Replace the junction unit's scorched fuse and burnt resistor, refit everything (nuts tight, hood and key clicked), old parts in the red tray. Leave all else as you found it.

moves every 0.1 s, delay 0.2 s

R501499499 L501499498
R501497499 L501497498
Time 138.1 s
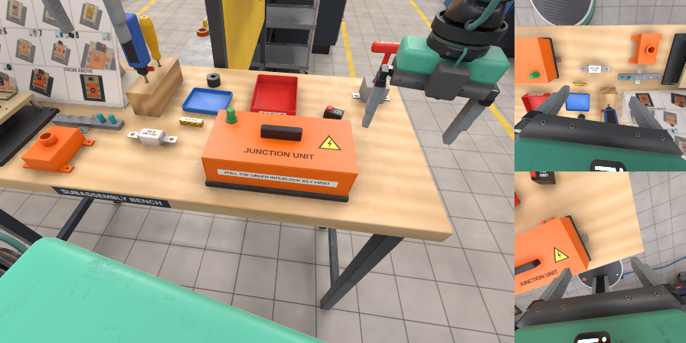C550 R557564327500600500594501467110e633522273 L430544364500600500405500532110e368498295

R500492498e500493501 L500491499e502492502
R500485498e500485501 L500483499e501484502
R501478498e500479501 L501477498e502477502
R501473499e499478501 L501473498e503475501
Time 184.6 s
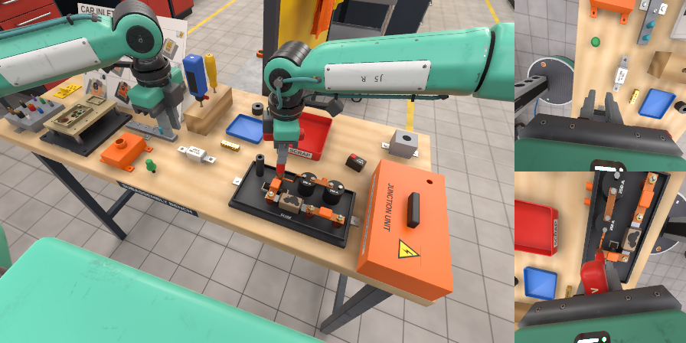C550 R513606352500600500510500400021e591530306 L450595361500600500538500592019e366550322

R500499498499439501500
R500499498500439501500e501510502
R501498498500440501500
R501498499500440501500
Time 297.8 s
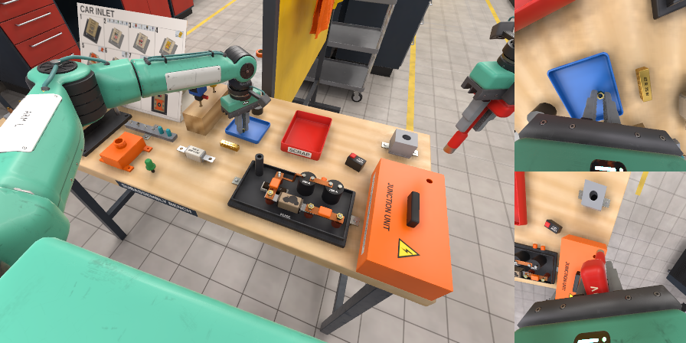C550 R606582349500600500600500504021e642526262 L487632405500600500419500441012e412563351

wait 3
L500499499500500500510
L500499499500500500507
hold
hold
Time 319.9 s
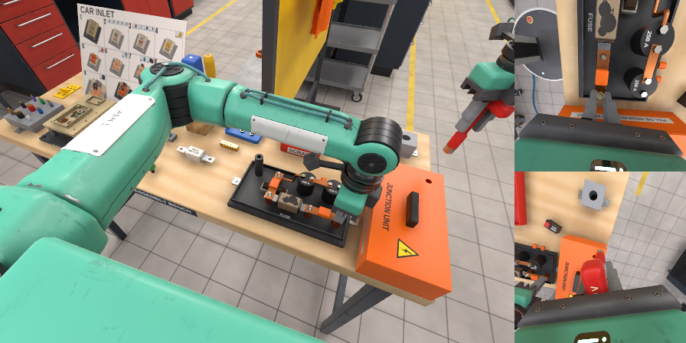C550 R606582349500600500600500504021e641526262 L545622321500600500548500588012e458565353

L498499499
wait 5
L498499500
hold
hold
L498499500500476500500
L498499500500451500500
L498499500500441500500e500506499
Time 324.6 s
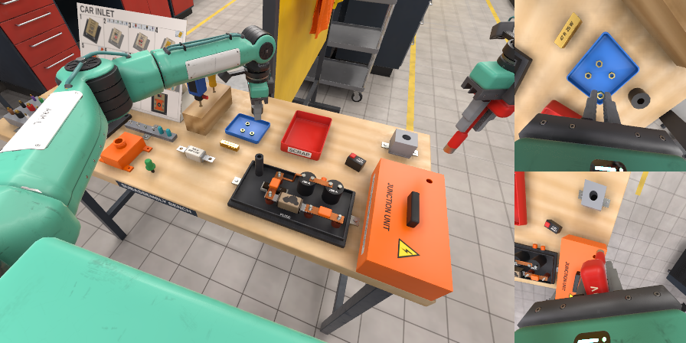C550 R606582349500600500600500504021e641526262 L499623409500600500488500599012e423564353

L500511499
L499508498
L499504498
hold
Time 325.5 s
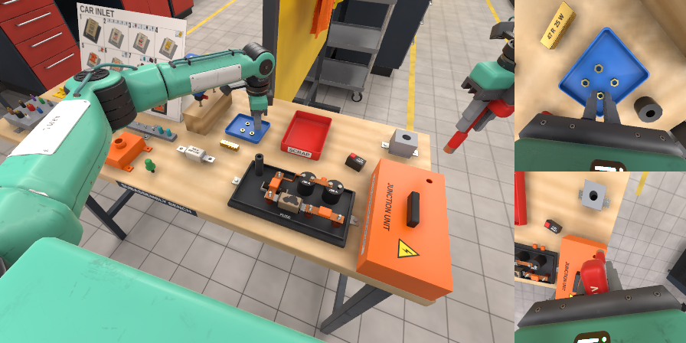C550 R606582349500600500600500504021e641526262 L499632409500600500489500599012e424568353

L499499499
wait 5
L500499499500500500510
L500499499500500500507
hold
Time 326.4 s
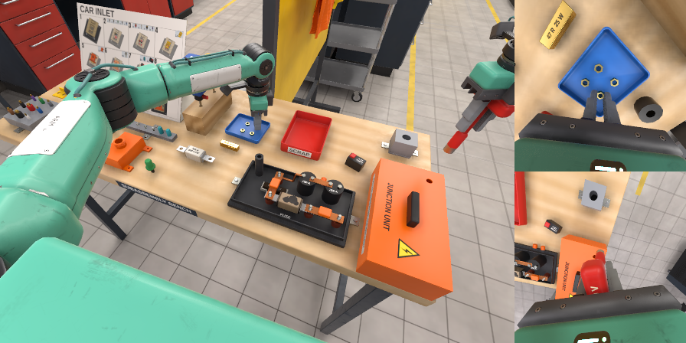C550 R606582349500600500600500504021e641526262 L499632409500600500489500599012e424569353

L499499499
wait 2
L499497499
L499487499
L500475497
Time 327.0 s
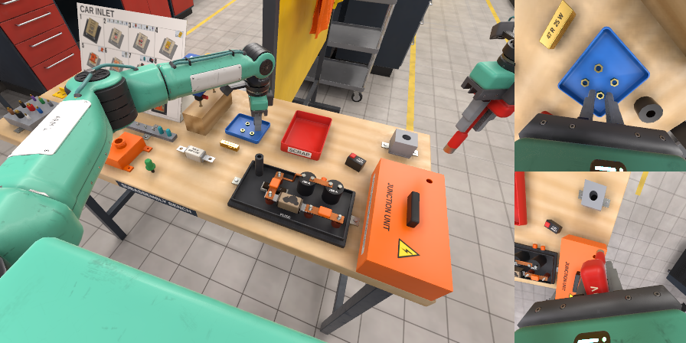C550 R606582349500600500600500504021e642526262 L499633409500600500489500599019e424569353

L505462488500502500500
L510457475500504500515
L517464459500507500500
L523478447500509500500e498491500
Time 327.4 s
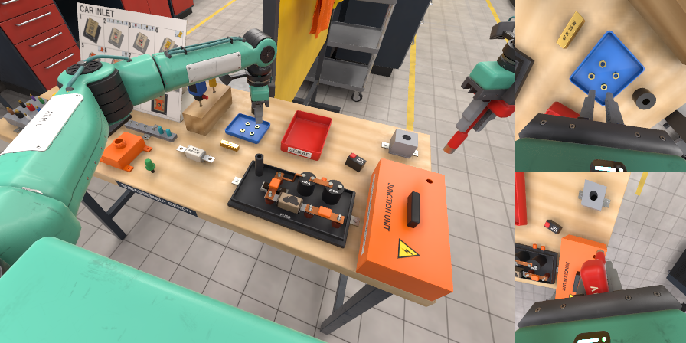C550 R606582349500600500600500504021e642526262 L501621406500600500491500600019e423565353

L526485441500510500500e503494501
L527487440500510500500e509496502
L527490439499510500500e512499502
L527492439499510500500e518499503
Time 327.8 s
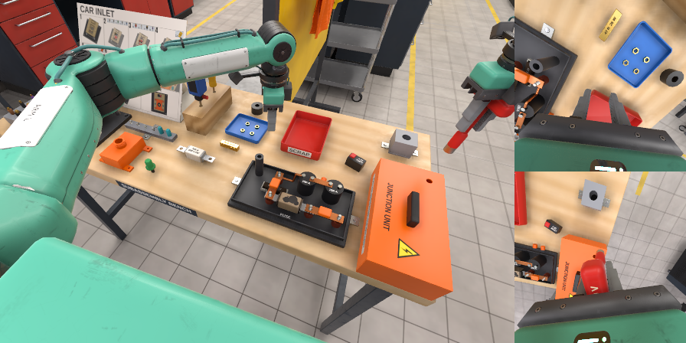C550 R606582349500600500600500504021e641526262 L512611381500600501506499600034e422560353

L527496439499510500500e520502503
L527500438499511500500e525504503
L527503439499511500500e528503503
L526506439500510500500e533504502
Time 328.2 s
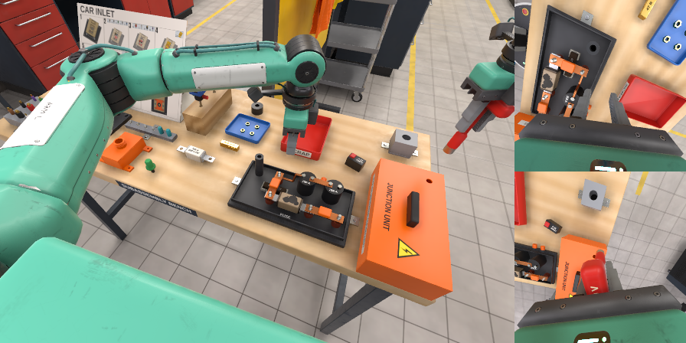C550 R606582349500600500600500504021e641526262 L523609356500600500520500598034e430560355

L526506441500510500500e534508501
L524505445499509500500e537508499
L518505457499507500500e531506498
L512503471500505499500
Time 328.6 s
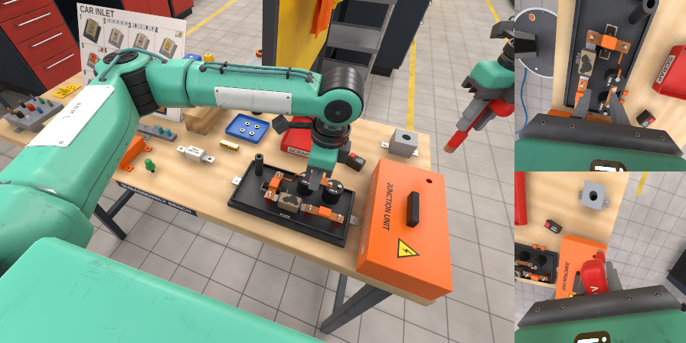C550 R606582349500600500600500504021e641526262 L533611334500600500533500594034e440561355

L505501485
L500500494
hold
hold
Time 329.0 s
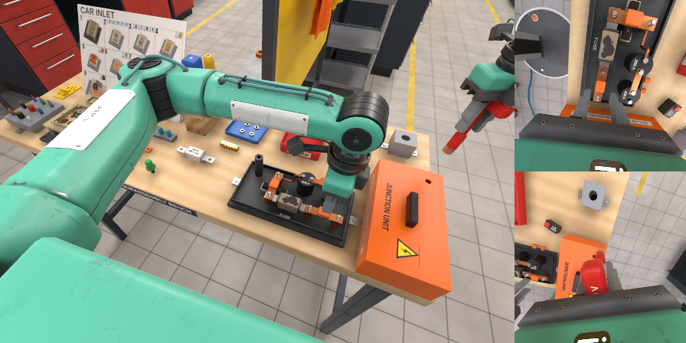C550 R606583349500600500600500504021e641526263 L537613324501600500538500592034e449563355

hold
hold
hold
L498499500
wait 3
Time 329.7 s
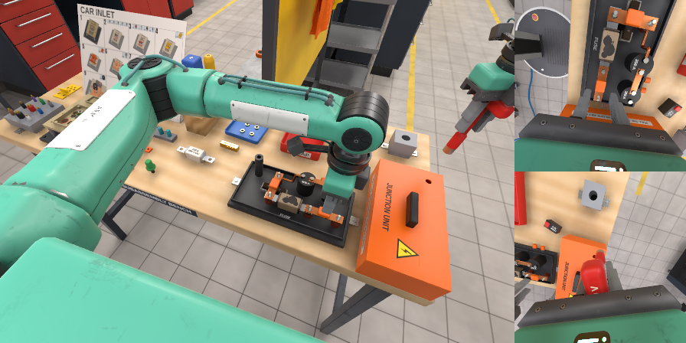C550 R606582349500600500600500504021e641526262 L537613324501600500538500592034e449563355

L499511499
L499522500
L499527500
L499523500
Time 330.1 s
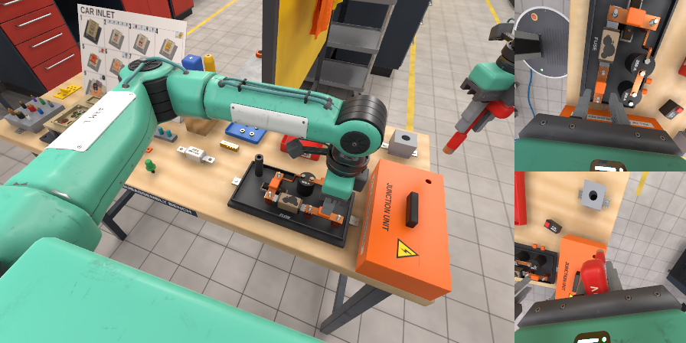C550 R606582349500600500600500504021e641526263 L537616324501600500538500592034e449564355

L499514499
L499504499500500500500
hold
L498499499
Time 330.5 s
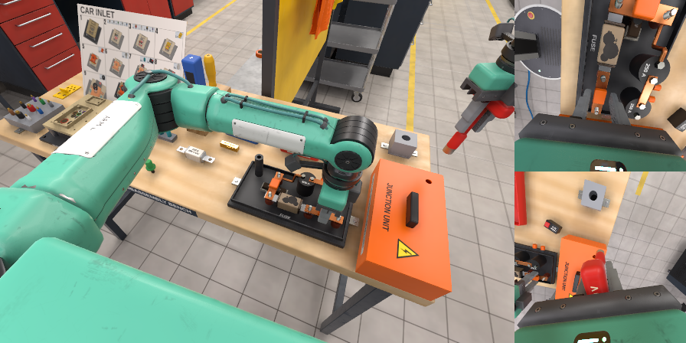C550 R606582349500600500600500504021e641526262 L538624324501600500538500592034e449570354

hold
hold
L499499499500500500466
hold
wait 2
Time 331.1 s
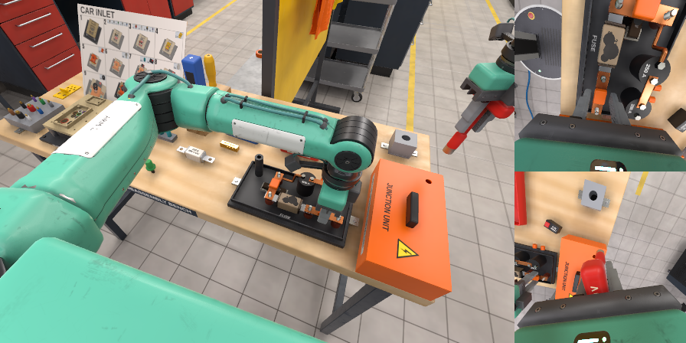C550 R606582349500600500600500504021e641526262 L537624324500600500538500592028e449570354

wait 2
L499492499
L499485499
L498477499
L494474500
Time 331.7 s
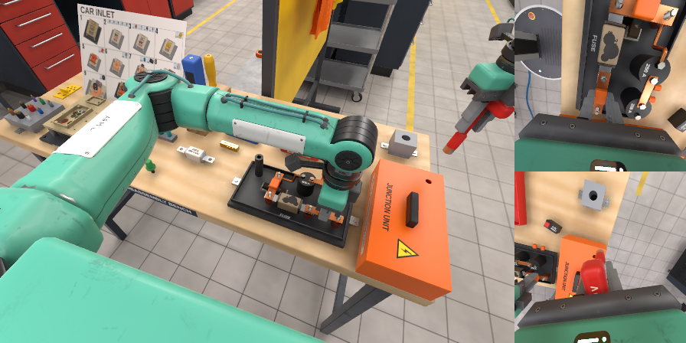C550 R606582349500600500600500504021e641526262 L537624324500600500538500592021e449569354

L477478506
L457486513e456491502
L443494517e441495499
L439498518e434497495
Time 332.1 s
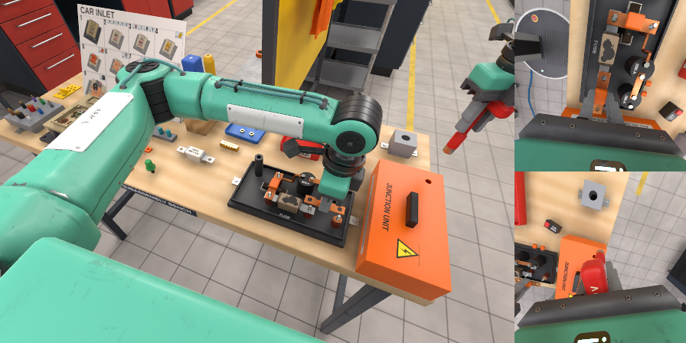C550 R606583349500600500600500504021e641526263 L534614325500600500538500592021e445565355

L439500518
L439501518
L439501518
L439501518
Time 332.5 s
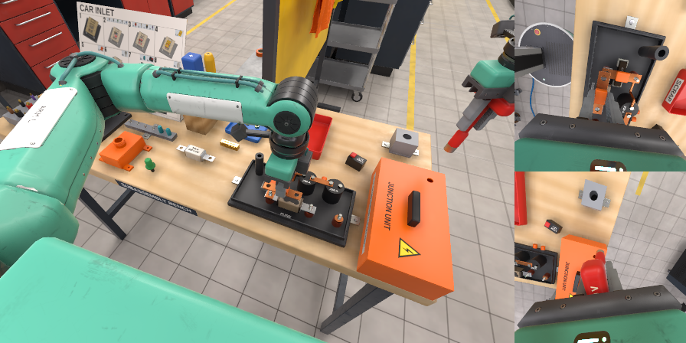C550 R606581349500600500600500504021e642526262 L510612333501600500538500592021e419561353

L439501518e439495470
L439501518
L439501518
L439501518
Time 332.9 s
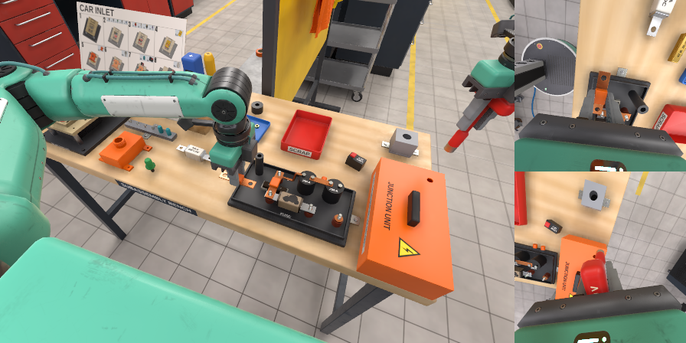C550 R606581349500600500600500504021e642526262 L484613341501600500538500592021e391561342

L440501518
L443505517
L458521512
L475537507
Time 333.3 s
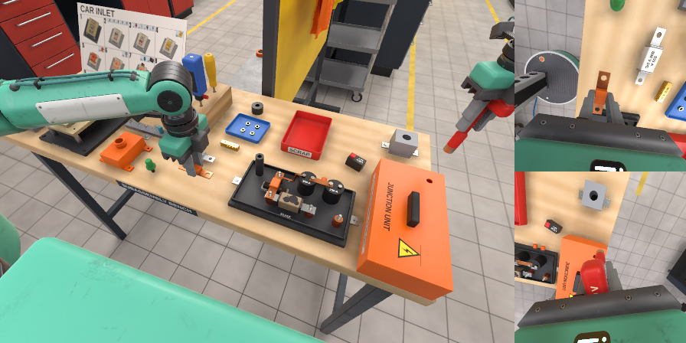C550 R606582349500600500600500504021e642526263 L459614349501600500538500592021e368560325

L490538503e497506496
L498530500500500500500e502504502
L501520499
L501512498
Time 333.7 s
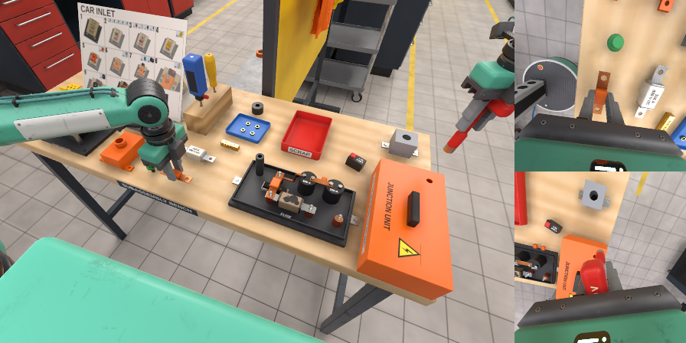C550 R607582350500600500600500504021e642526263 L446627353500600500538500592021e361562316

L500505499
hold
hold
hold
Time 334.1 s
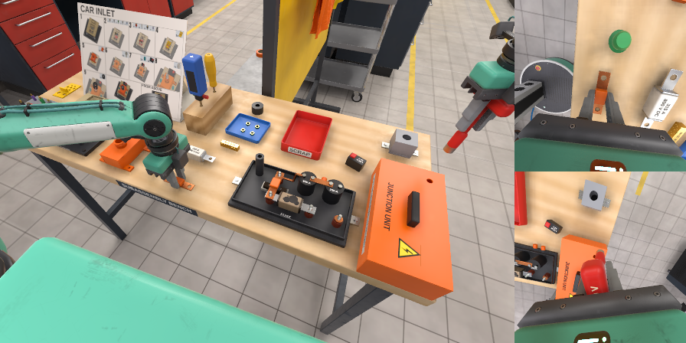C550 R606582349500600500600500504021e642526263 L446633353500600500538500592021e362563316

L501499499500500500513
hold
hold
hold
hold
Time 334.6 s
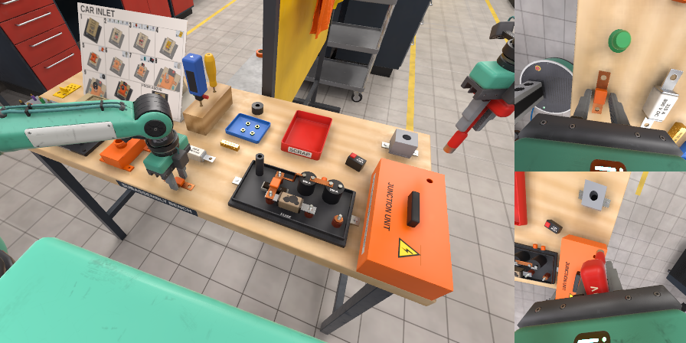C550 R607582349500600500600500504021e642526263 L446633353500600500538500592034e362563317

hold
hold
L500499498
hold
hold
L501499499
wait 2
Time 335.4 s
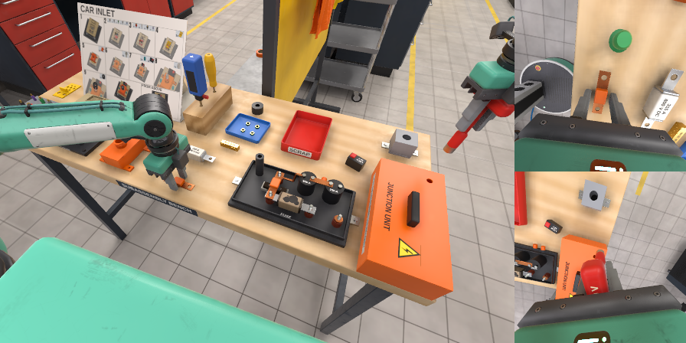C550 R606582349500600500600500504021e642526263 L446633353500600500538500592034e362563316

L500487499
L502474498500502500500
L511461497500509500500
L524455495500518500500
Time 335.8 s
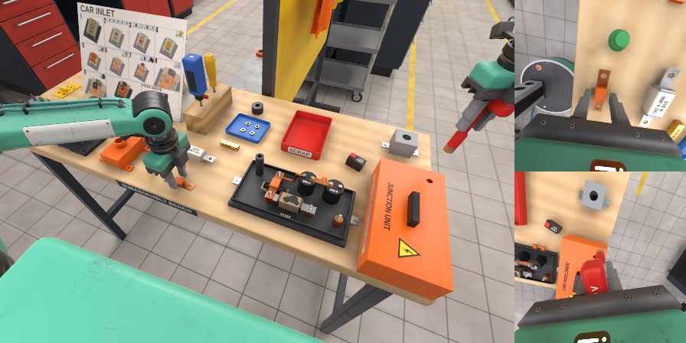C550 R606582349500600500600500504021e642526263 L447628353500600500539500592034e362561316

L542461494500530500500
L557473492500539500500e544497545
L564483491500544500500e553497548
L565487491500546500500e557499545
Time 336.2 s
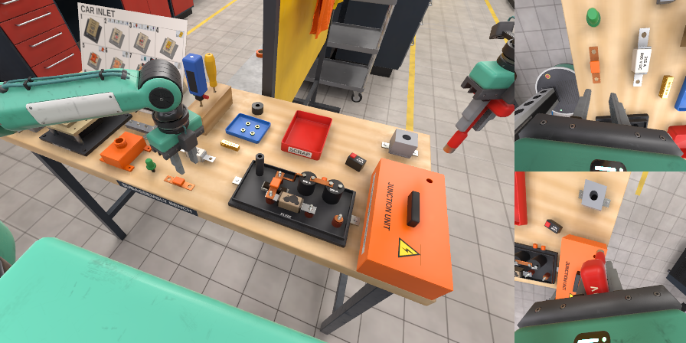C550 R607582350500600500600500504021e642526263 L459614352501600500566500575034e367560323

L565493489500546500500e562501541
L564499489500546500500e564502536
L562504490500543499500e563503529
L557506492500539499500
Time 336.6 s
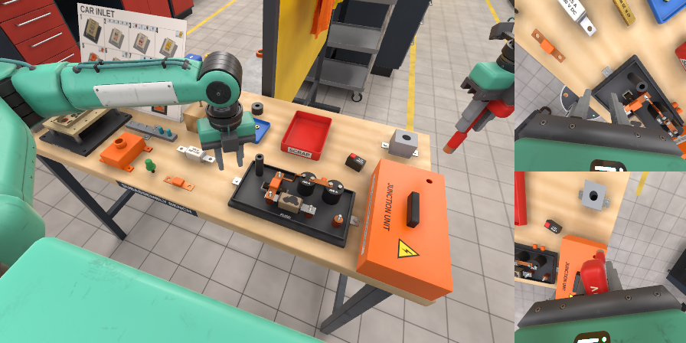C550 R606582349500600500600500504021e642526262 L487610347500600499599501517034e391559342

L543505493500530499500
L527504495500520499500
L512501498500510499500
L503500499
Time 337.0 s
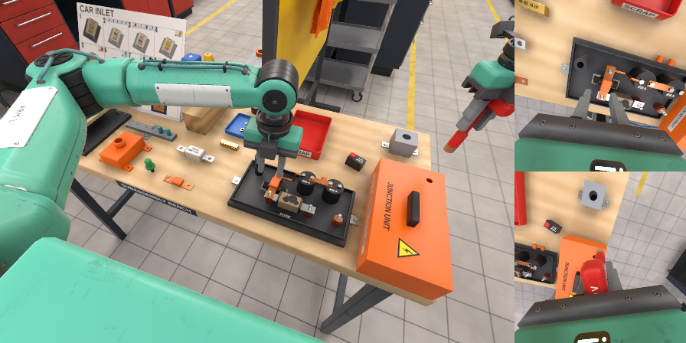C550 R606582349500600500600500504021e641526262 L508612344499600499594500466034e414560352

L499500499
hold
hold
hold
hold
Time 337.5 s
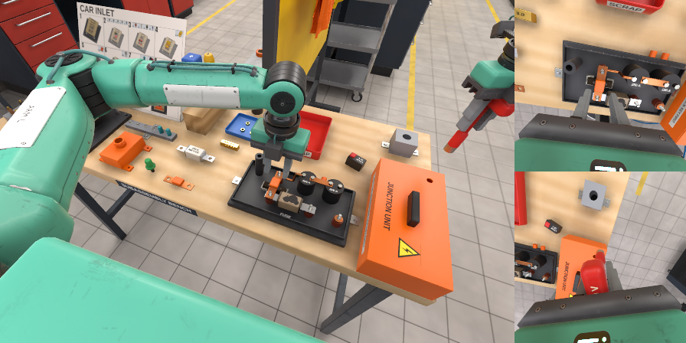C550 R606581349500600500600500504021e641526262 L510612344500600499592500461034e418561353

L498499500
hold
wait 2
L499511499501500500500
L499522499
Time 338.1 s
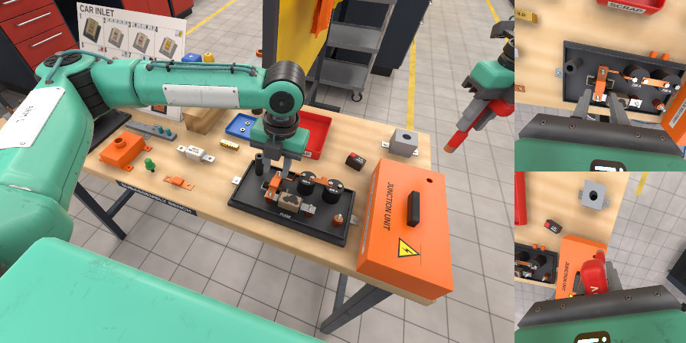C550 R606581349500600500600500504021e641526262 L510612344500600499592500461034e417561352

L499527499
L499523500
L499514499
hold
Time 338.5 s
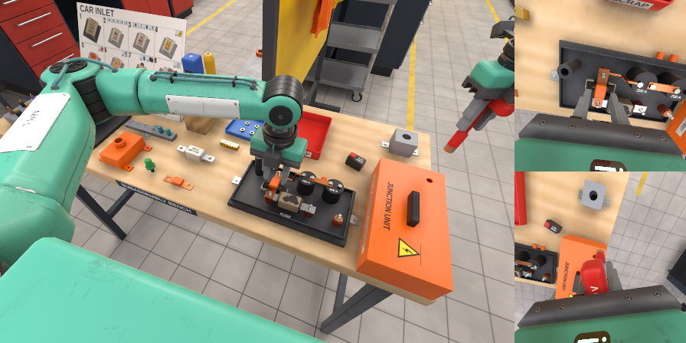C550 R606581349500600500600500504021e641526262 L510620344500600500592500461034e417564352

hold
L499499499
L499499499500500499466
hold
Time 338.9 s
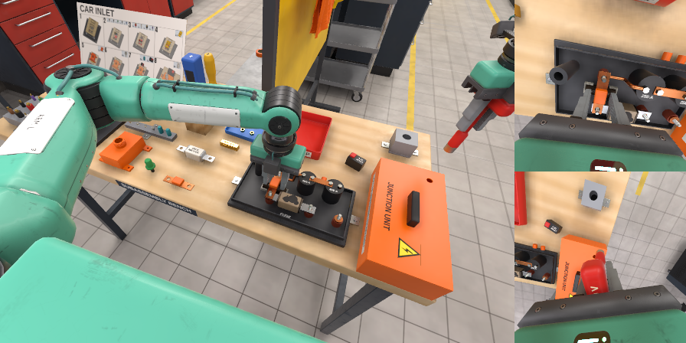C550 R606581349500600500600500504021e641526262 L510623344500600500592500461034e417566352

hold
hold
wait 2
L499493499
L499485499
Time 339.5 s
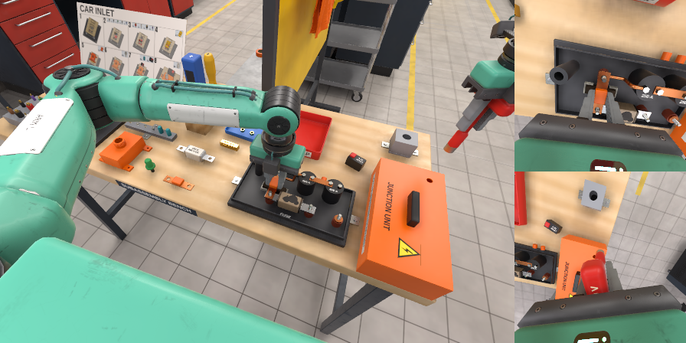C550 R606581349500600500600500504021e641526262 L510623344501600500592499461021e417567352

L500476499
L497471500
L482468502e486481497
L464470504
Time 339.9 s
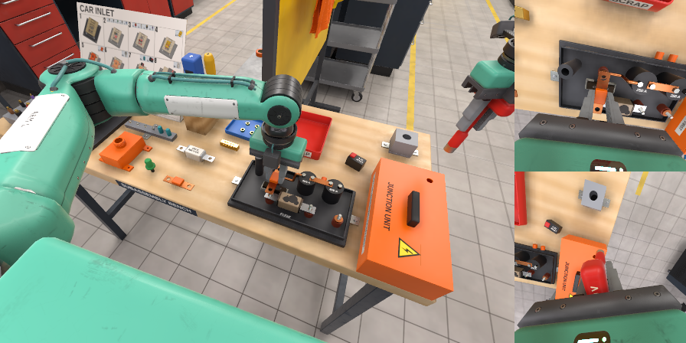C550 R606581349500600500600500504021e641526262 L510616344501600500592499461021e417564352

L448483506
L439499507
L439515507
L444526507500500501500
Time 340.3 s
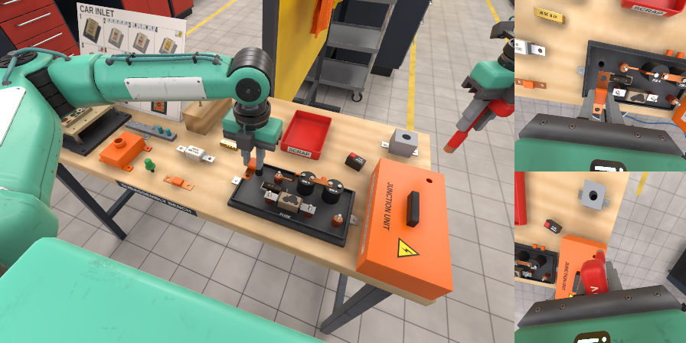C550 R606582349500600500600500504021e641526262 L494608347501600500592499461021e403558348

L455536505e462509474
L466540504
L481537502
L494530500
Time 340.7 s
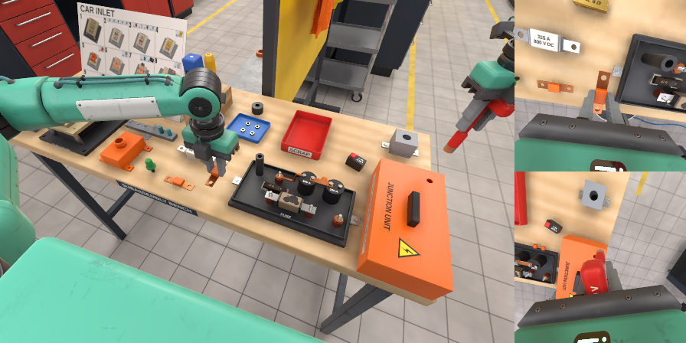C550 R606582349500600500600500504021e642526262 L472620350500600500592500461021e382562336

L500521499
L501512499
L500505499
hold
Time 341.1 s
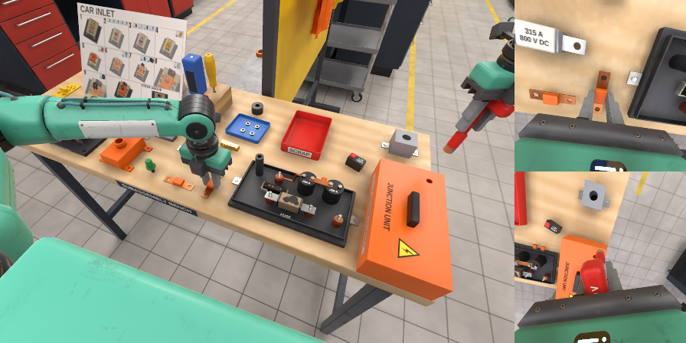C550 R606582349500600500600500504021e642526262 L469632350500600500592500461021e378566333

hold
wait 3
L501499498
hold
hold
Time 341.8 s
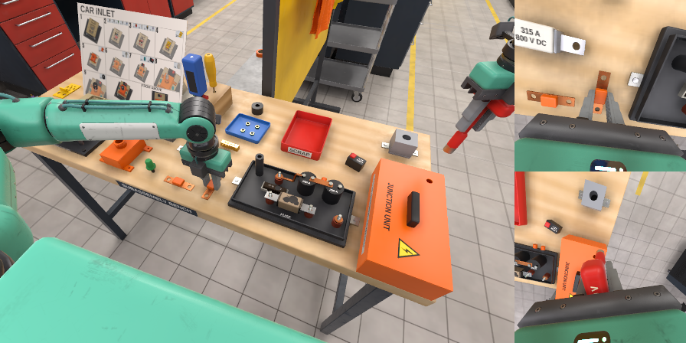C550 R606582349500600500600500504021e642526262 L469633351500600500592500461021e378567333

hold
L500499499500500500513
hold
hold
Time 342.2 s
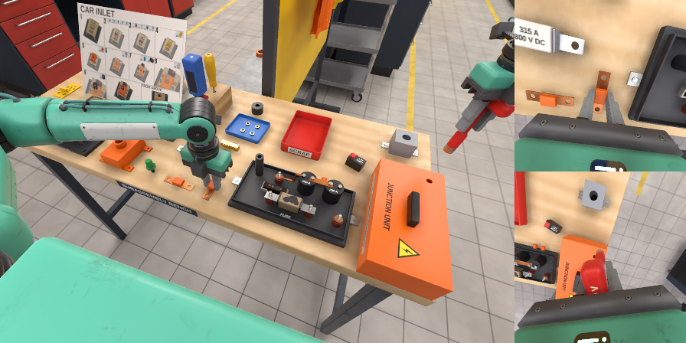C550 R606582349500600500600500504021e642526263 L469633350500600500592500461021e378567333

hold
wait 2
L500489499
L501478499500499500500
L506465497500495500500
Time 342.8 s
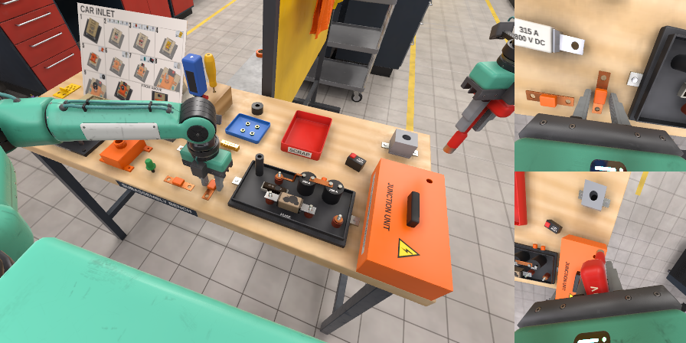C550 R606582349500600500600500504021e642526262 L469632350500600500592500461034e378567333

L513458494500487500509
L529462488500473500500e525488520
L543472483500460500500e540491528
L551482480500453500500
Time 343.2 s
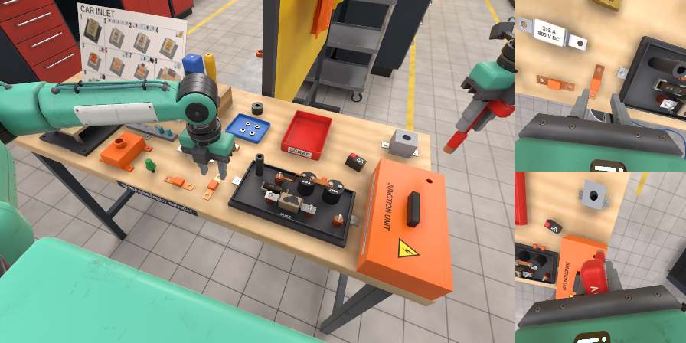C550 R606582349500600500600500504021e642526263 L473618349500600500597500474043e380563335

L554488479500451500500
L554495479500450500500
L553501479500450500500
L549507481500454500500e555507516
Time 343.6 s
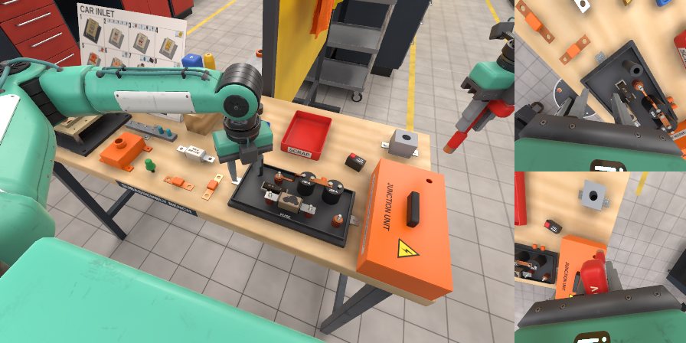C550 R606582349500600500600500504021e641526262 L495611341500600500591500541043e399561346

L543509483500460500500e549507511
L531507487500471499500e535506506
L519504491500481499500
L508501496500490499500
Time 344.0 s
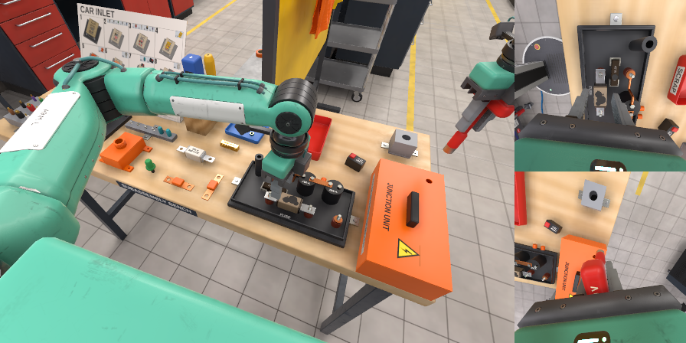C550 R606582349500600500600500504021e641526262 L515614333500600500550500587043e422564353

L502500498
hold
hold
hold
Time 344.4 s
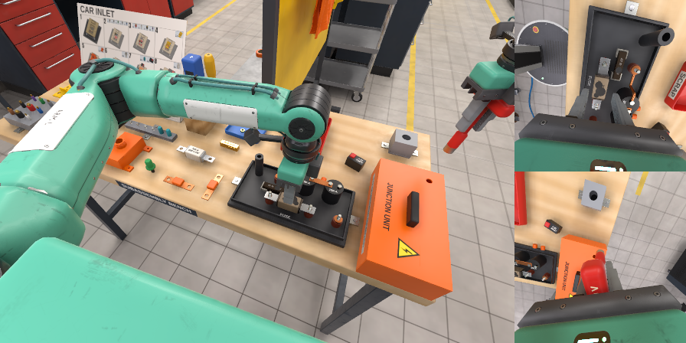C550 R606582349500600500600500504021e641526262 L519615332500600500539500592043e428565354

hold
hold
L498500499
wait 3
L499510499
L499521499
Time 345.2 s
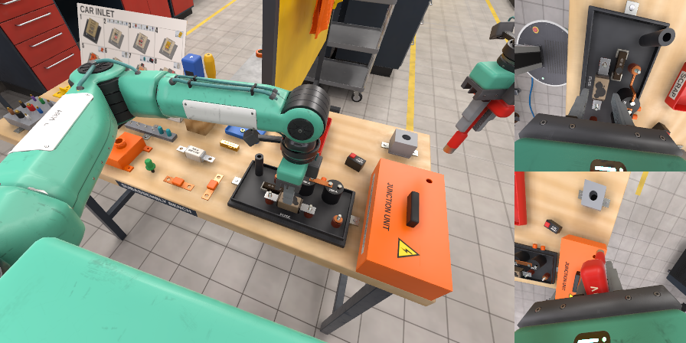C550 R606582349500600500600500504021e641526262 L518615332501600500539500592043e428565354

L499526499
L499523500
L499514499
L499505499
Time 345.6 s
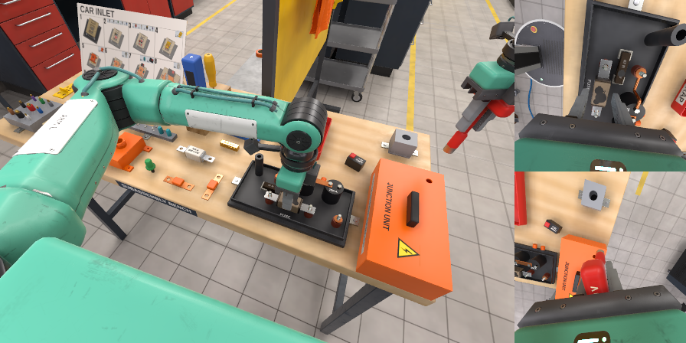C550 R606582349500600500600500504021e641526262 L518623332500600500539500592043e428569353

hold
L499499499
L499499499500500500460
L499499499500500500460
